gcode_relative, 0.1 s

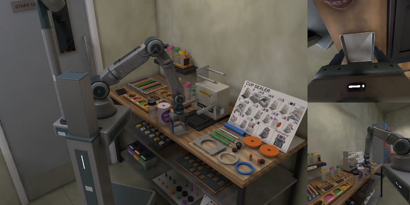R 296 -389 781, -1 0 -100, 73 -69 -1, 89. Base. Camera -1213 -848 1785, 82 34 -46, 35 -94 -7

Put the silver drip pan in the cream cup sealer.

G91 G1 X0.1 Y-0.1 Z7.8 A0.0 B0.0 C0.0 S78.0
